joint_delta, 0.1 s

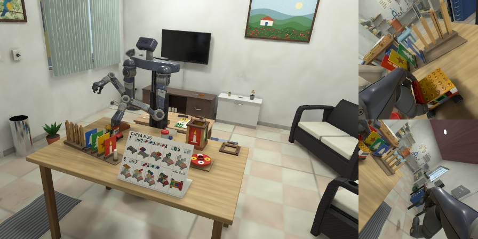R joints 83 8 -18 132 59 -97 -53, 349 -374 242, 46 -14 -88, 87 28 41, 20, tips 16 22 107, 17 72 108, 6 43 74, -10 40 66, -21 39 59. L joints 21 29 -55 97 -5 -90 51, 517 109 99, 1 0 -100, -96 -29 -1, 38, tips 14 -10 124, 13 -81 125, 6 -45 63, -10 -43 56, -22 -42 51. Torso joints 600. Base. Camera 1657 1549 906, -75 -55 -37, -61 79 6

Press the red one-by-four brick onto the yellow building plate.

R499502499500499500503500t500500500i500500501m500500500r500500500l500500500 L502494498492498507501485t504458489i506540489m500500500r500500500l500500500 B500500500
